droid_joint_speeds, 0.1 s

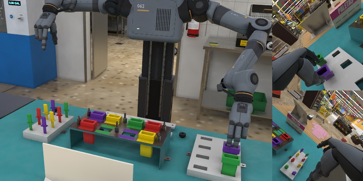R joints -33 83 35 134 70 -64 35, 463 -392 370, 0 0 -100, 100 0 0, 71, tips 17 -13 122, 29 105 124, 6 44 75, -13 40 67. L joints 30 75 -59 94 48 -30 42, 600 398 123, 0 1 -100, -100 8 0, 44, tips 16 -16 124, 26 -77 124, 6 -77 124, -13 -40 67. Torso joints 841. Base. Camera 1538 260 622, -91 -22 -35, -25 97 4

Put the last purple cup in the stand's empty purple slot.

[0.00, 0.00, 0.00, -0.01, 0.01, 0.01, 0.00, 0.26, 0.000, 0.000, 0.000, 0.000, 0.000, 0.000, 0.000, 0.000, 0.000, 0.000, 0.000, 0.000, -0.01, -0.11, -0.02, -0.14, -0.03, 0.05, -0.04, 0.54, 0.000, 0.000, 0.000, 0.000, 0.000, 0.000, 0.000, 0.000, 0.000, 0.000, 0.000, 0.000, -0.001, 0.000, 0.000, 0.00]
